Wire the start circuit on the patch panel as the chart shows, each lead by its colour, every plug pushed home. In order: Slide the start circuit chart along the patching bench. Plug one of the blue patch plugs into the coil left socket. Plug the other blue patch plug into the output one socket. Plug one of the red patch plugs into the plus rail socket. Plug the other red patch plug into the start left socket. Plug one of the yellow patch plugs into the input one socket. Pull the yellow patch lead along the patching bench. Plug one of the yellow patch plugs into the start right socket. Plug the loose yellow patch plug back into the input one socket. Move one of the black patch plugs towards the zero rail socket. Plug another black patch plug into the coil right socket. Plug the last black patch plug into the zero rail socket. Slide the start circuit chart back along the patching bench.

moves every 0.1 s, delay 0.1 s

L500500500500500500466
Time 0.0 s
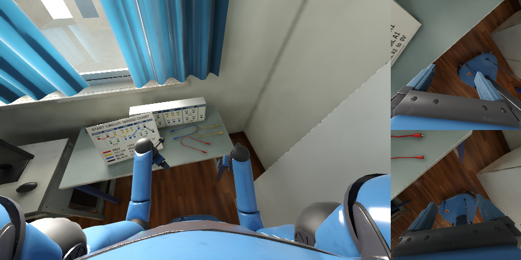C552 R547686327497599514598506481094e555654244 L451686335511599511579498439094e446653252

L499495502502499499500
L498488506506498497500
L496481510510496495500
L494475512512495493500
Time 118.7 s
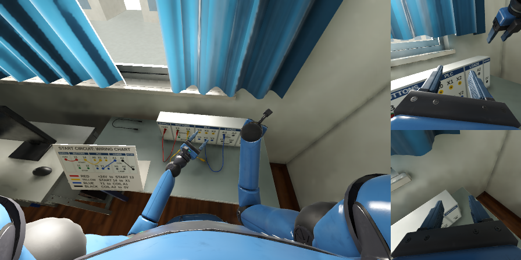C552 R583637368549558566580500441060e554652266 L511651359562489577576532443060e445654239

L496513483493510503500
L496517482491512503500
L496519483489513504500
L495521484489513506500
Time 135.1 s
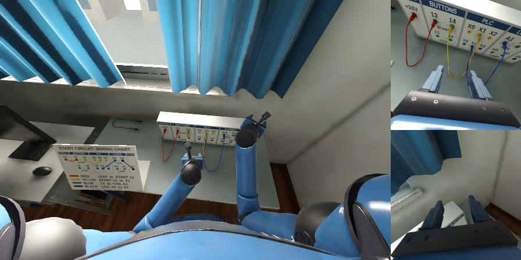C552 R580627368555535576579509439060e554653259 L496663337501572569600498501060e447654242

R492474500518498494500 L460468522504491500500
R492473500518498493500 L460469522504491500500
R491473500517497493500 L460469522505491501500
R490472500517496493500 L459469522505491501500
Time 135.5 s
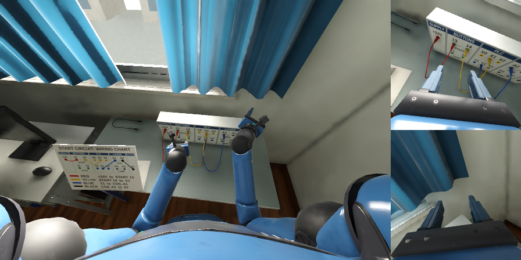C552 R577615368555508583581517444060e554654253 L478649346492568573599497514060e449654246

R490472499517495492500 L459468522504491501500
R490472499516494492500 L460468522504491502500
R490471499516494492500 L460468521504492502500
R489471498515493491500 L460469521504492502500
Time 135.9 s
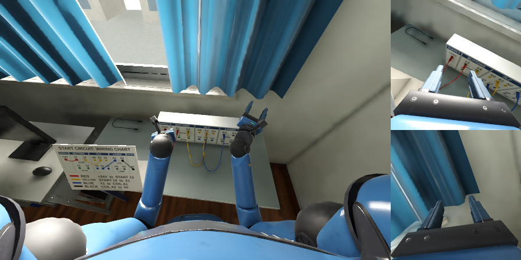C552 R572601368547478585588521457060e554654249 L458633357480562576596497527060e452652260

R488471498514492490500 L460469521503493503500
R487470498514492490500 L464472519502494503500
R487470498513491490500 L470477515502495502500
R486470498512490489500 L479484510502496502500
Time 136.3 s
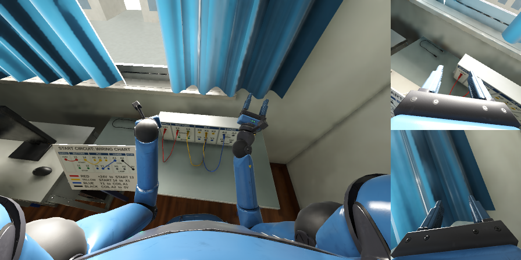C552 R567590367534457583594516470060e554654248 L443622365472559576593499536060e451649270

R487470497511490488500 L488489506
R488474497508491489500 L495494502500499501500
R489478498506493491500
R492484499504495493500
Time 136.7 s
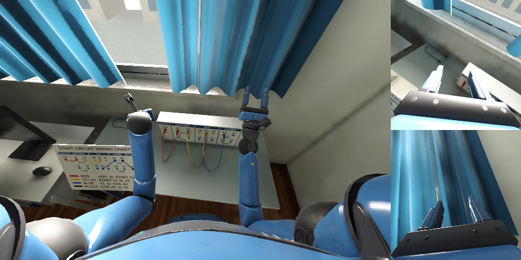C552 R561578366513440579599504486060e554654251 L436617368468557575592500539060e450647276

R495491499502497495500
R498495499
R499498500501499500500
R500499500
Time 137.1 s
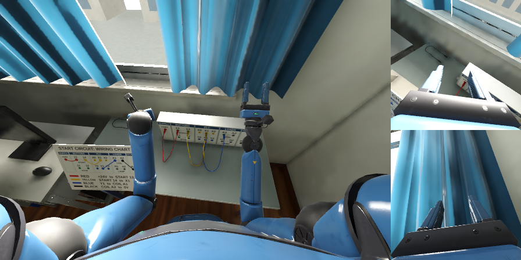C552 R559573366505436577600497491060e554653253 L436617368468557575592500539060e450647276

hold
hold
R500500500500500500500 B500501501
B503506508
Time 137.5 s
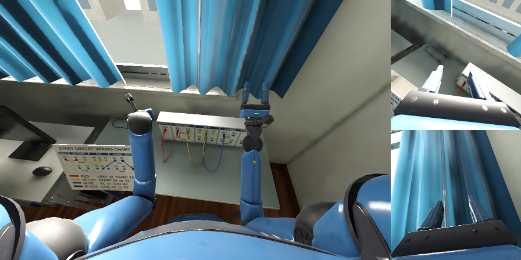C552 R559573366505436577600497491060e554653254 L437617368468557575592500539060e450647276

L499500500 B509515521
B515525535
B520535548
B524543559
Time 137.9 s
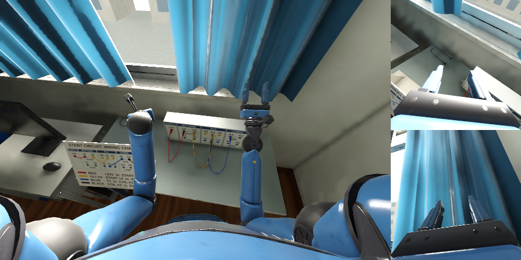C551 R558573366505436577600497492060e552654255 L436616368467557575592501539060e448647277

L495502501500500499500 B526548567
L497500499 B527550571
B527551571
R501498496 B526549568
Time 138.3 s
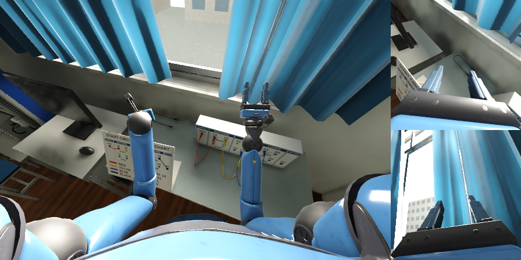C552 R559573366504437577600497492060e551653256 L436617367468558575592500539060e446647275

B523544562
B520537553
B516529541
B511519527
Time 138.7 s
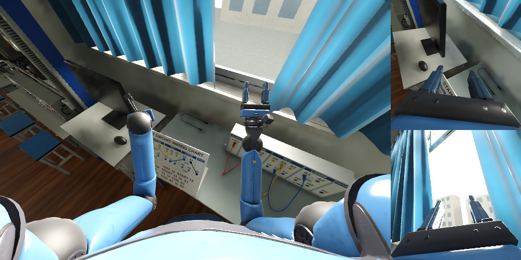C552 R559573366504436577600497491060e556653253 L437617367468558575592500539060e452647275

B505508512
hold
hold
hold
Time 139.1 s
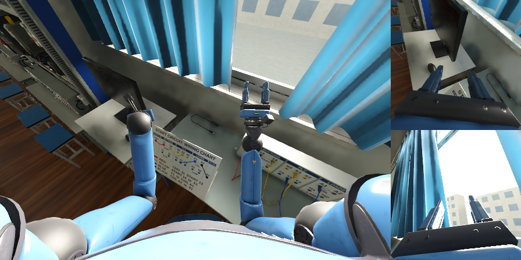C552 R559573366505436577600497491060e555653253 L437617368468558575592500539060e451647276

hold
hold
hold
hold
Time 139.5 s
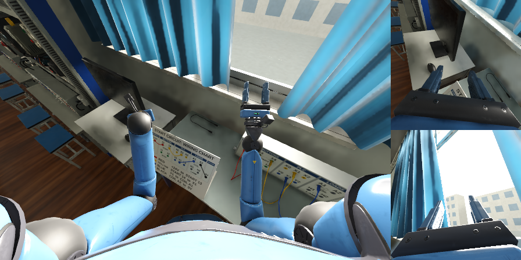C552 R559573366505436577600497492060e555653253 L436617368468557575592500539060e450647276

hold
R495513499496498498500
R487528501492495495500
R482539502489493494500
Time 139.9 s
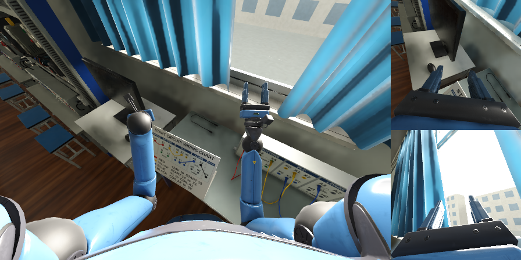C552 R557575366503438578600495493060e554654252 L436617368468557575592500539060e450647276

R480546504487493493500
R481551506485493493500
R483553508484492493500
R485554510484492494500
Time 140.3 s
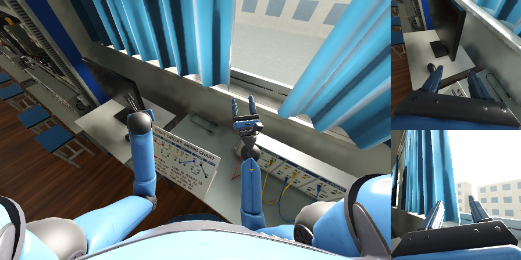C552 R549595368489454588599485505060e554653243 L436617368468557575592500539060e450647276

R486555512484492494500
R486554513483493495500
R487554513482494495500
R489553514482494495500
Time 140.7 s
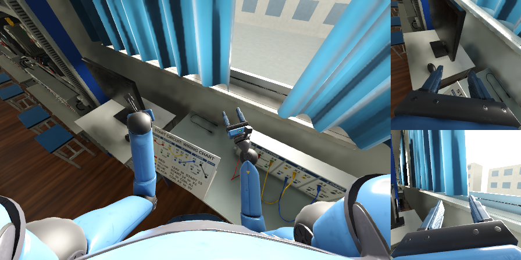C552 R543619373475478594596480521060e554653240 L436617368468557575592500539060e450647276

R490553515483494496500
R492552516482495496500
R493552516482495496500
R494550517482496496500
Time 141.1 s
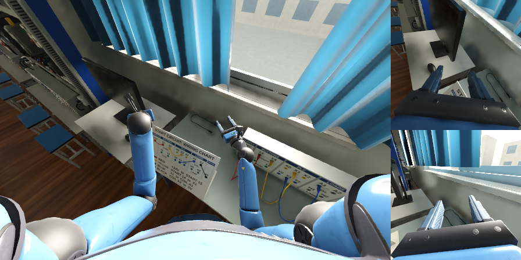C552 R538642379466506594592481534060e554654246 L436617368468557575592500539060e450647276

R495550517481497496500
R496548517481498497500
R497547518481498497500
R498545518481499496500
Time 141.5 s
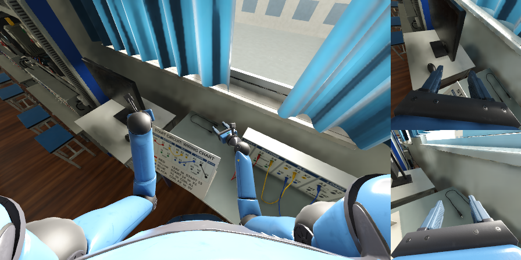C552 R536664387463533587589487543060e555653256 L436617368468557575592500539060e450647276

R500543518482500496500
R501540519482500496500
R502537518483500497500
R502530515486501497500
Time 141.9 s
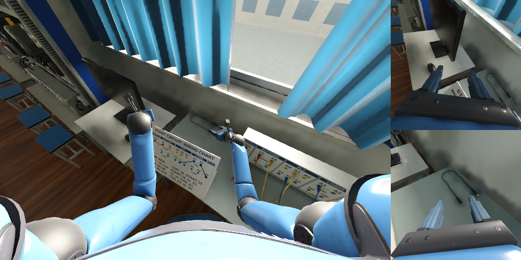C552 R535684395464557574588495547060e555651272 L436617368468557575592500539060e450647276

R501523512489501497500
R500514509493500498500
R500508505496500499500
hold
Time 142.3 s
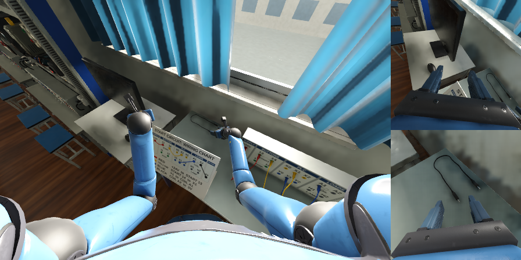C552 R536694401467570564588499547060e555646284 L436617368468557575592500539060e450647276

hold
hold
R500500500
hold
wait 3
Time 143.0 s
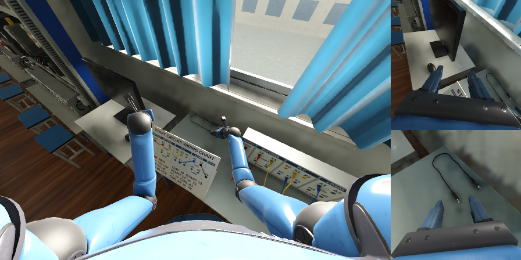C552 R536695402467571563589500546060e555646285 L436617368468557575592500539060e450647276

R497505505500500500482
R494511511
R492515515
R492517516
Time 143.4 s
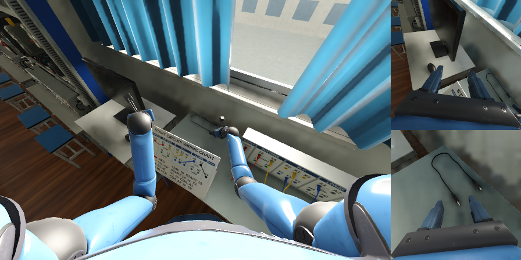C552 R534699405467571563589500546059e554644288 L436617368468557575592500539060e450647276

R493516514
R494514510500501500500
R496512506
R498509503
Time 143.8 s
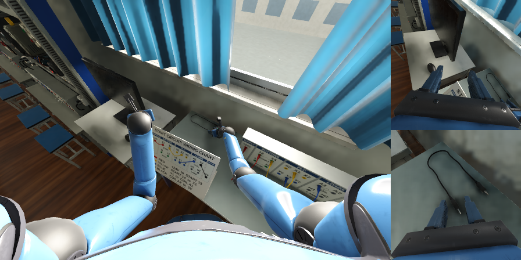C552 R531706410468571563589500546042e553640297 L436617368468557575592500539060e450647276

R500506500
R500503500
R500502500
hold
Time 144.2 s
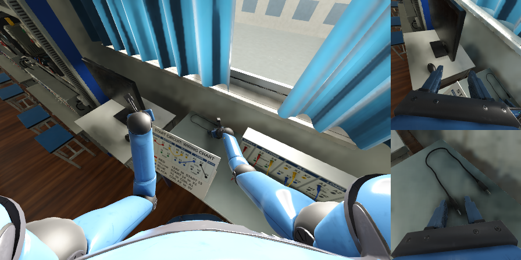C552 R531708411468571563589500546042e552638300 L436617368468557575592500539060e450647276

R500500500500500500460
R500500500500500500460
R500500500500500500460
R500500500500500500465
hold
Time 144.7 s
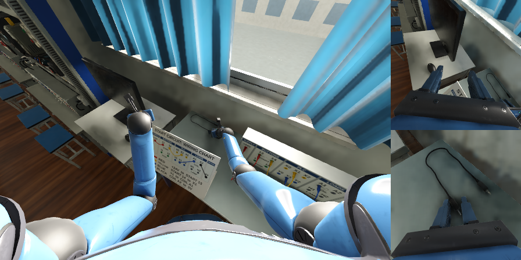C552 R531708411468571563589500546020e553638299 L436617368468557575592500539060e450647276

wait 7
R500501500
hold
hold
R501494498500499500500
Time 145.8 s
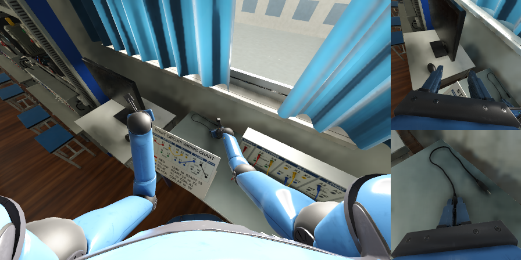C552 R531708411468571563589500546010e553638300 L436617368468557575592500539060e450647276

R501485496
R503476493501499501500
R504470489501498501500
R504465486501497501500
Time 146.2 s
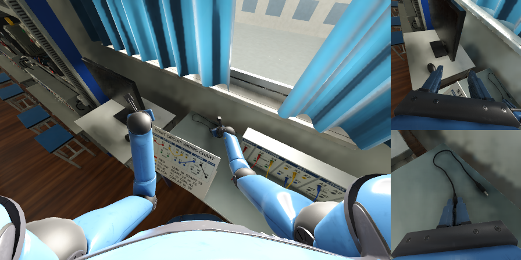C552 R532701408466570563588500547010e554642292 L436617368468557575592500539060e450647276

R504461483501497501500
R505459480502497501500
R506458477502496501500
R505458474502495502500
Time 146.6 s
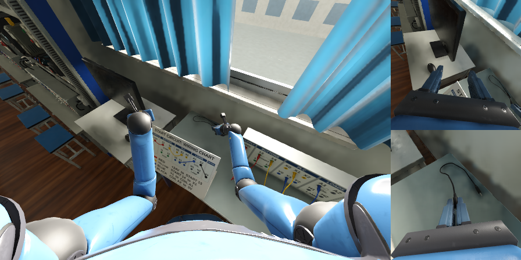C552 R534686402463569563586500550011e555646285 L436617368468557575592500539060e450647276

R505458473503495503500
R504459471504495503500
R504460470504495503500
R504462469504495503500
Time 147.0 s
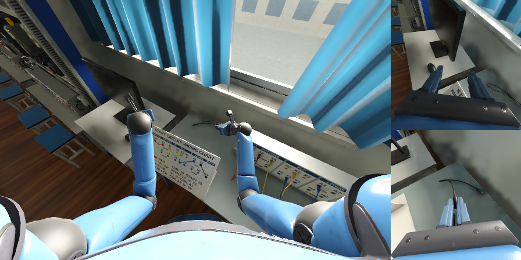C552 R536668390457565563583500556011e556650275 L436617368468557575592500539060e450647276

R503463467505495504500
R502463466505494505500
R502464465506494505500
R502466463506494505500
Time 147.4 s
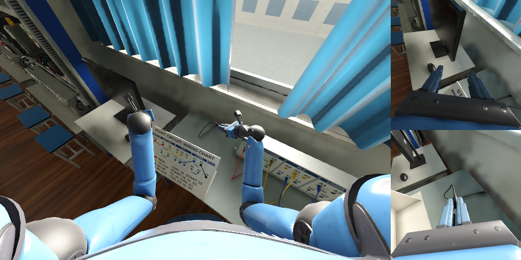C552 R538651375449558564578501562011e557652266 L436617368468557575592500539060e450647276

R502468462506494505500
R501472466505494505500
R500477471504495505500
R500484479503496504500
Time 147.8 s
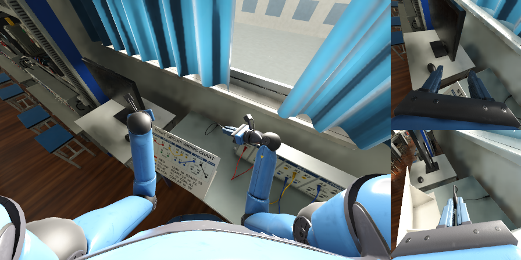C552 R539638359440548564573500568011e557653257 L436617368468557575592500539060e450647276

R500491488503497502500
R499496495
hold
R500499500
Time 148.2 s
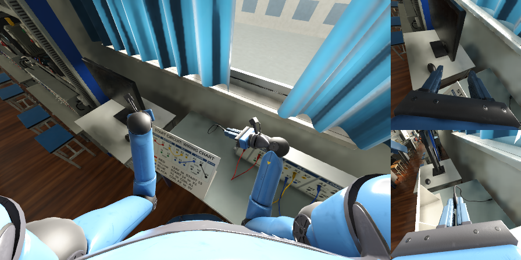C552 R539633353436544563570500571011e556653254 L436617368468557575592500539060e450647276

hold
hold
hold
B494499498
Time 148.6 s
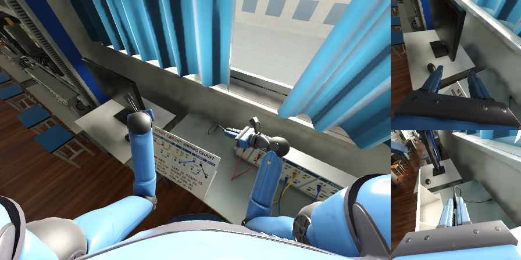C552 R539633353436544563570500571011e556653254 L436617368468557575592500539060e450647276

B483496493
B471493488
B461490484
B452488481
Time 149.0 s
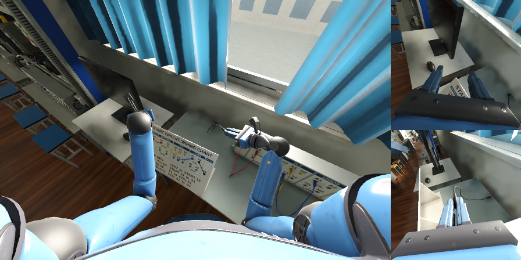C552 R539633352436544563570500571011e557653252 L437618367468558575592500539060e451647273

R502498495 B445487478
B440487476
B438486474
B438485474
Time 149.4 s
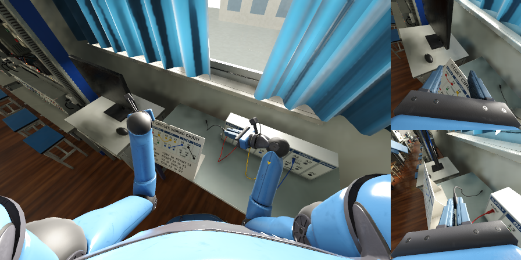C552 R539633353436544563570500571011e556653254 L436617368468557575592500539060e450647276

B439486475
B442487477
B447488478
B455489481
